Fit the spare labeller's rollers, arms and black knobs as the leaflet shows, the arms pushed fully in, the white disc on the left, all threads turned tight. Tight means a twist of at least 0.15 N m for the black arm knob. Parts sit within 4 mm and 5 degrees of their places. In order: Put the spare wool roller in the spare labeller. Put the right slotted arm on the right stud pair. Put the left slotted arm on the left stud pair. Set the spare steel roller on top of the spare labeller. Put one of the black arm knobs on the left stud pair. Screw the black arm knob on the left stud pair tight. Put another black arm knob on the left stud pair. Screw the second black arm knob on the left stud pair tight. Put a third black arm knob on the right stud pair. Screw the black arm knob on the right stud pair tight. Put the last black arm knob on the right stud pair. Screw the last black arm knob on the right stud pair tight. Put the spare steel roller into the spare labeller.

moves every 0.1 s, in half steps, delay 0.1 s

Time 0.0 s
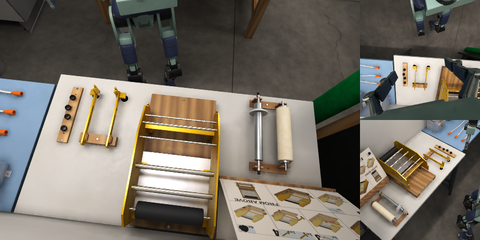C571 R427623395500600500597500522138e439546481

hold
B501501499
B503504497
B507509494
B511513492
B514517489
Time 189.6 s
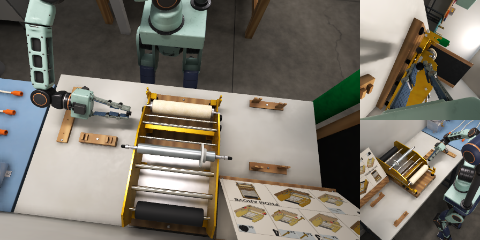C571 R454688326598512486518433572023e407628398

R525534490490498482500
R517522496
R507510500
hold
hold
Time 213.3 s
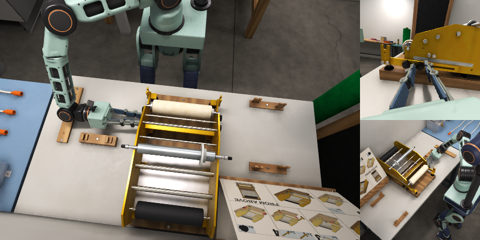C571 R465694323599500487489440421029e413626383

R500500500390500512500
R500500500390500512500e479536544
R500500500384500513500
R500500500387500513500
R500500500389500514500
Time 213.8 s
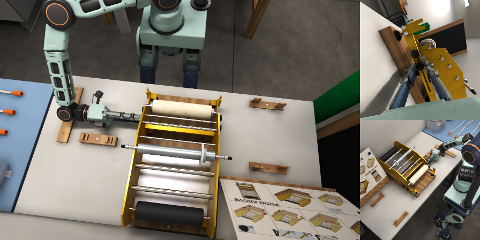C571 R465694323599499487500400505029e409633392

R500500500389502514500
R500500500395500511500
R500500500435500505500
R500500500477500502500
R500500500
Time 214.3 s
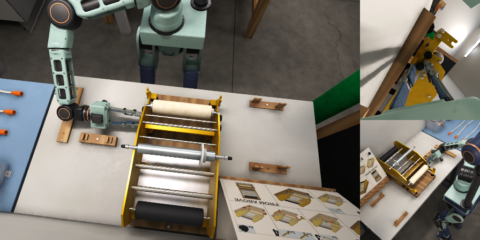C571 R465694323599499487509436577029e406643401

hold
R500500500510500499488
R502500501548500495500
R502500501590500489500
R500500500610500488500e508460465
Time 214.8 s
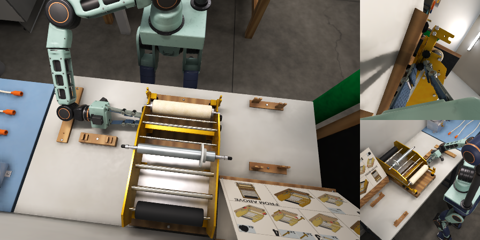C571 R465694323599499487506414550024e407639398

R500500500615500488500
R500500500613500487500
R500500500613500487490
R498500499612500489500
R498500499613500487500
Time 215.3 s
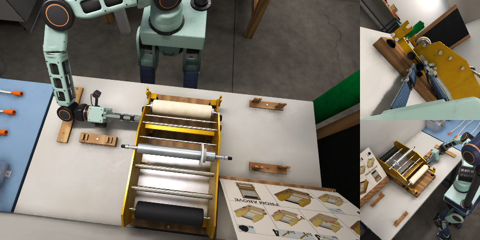C571 R465694323599499487492416446023e411628386

R498500499613500487500
R498500499613498487500
R498500499613498487500e523480465
R500500500615500488500
R500500500615500488500
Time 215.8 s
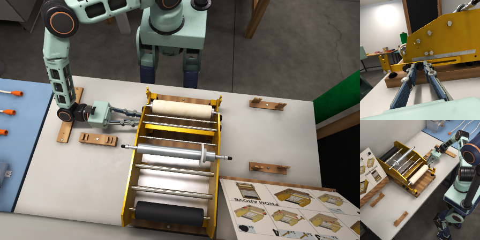C571 R465694323599499487487508401023e417622376

R498500499613498487500
R497500501611498486500
R497500501613500487500
R499500502615498488500
R497500501606498487500
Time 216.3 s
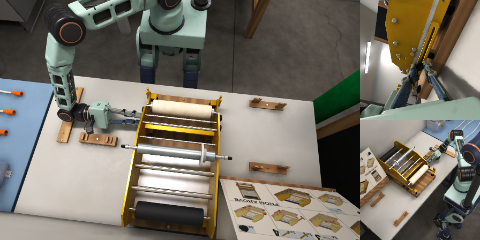C571 R465694323599499487496592461023e425619366

R497498501565500492500
R497498501516500498510
R497498501455500504507
R499498502408500510500
R499502502389500514500e470506535
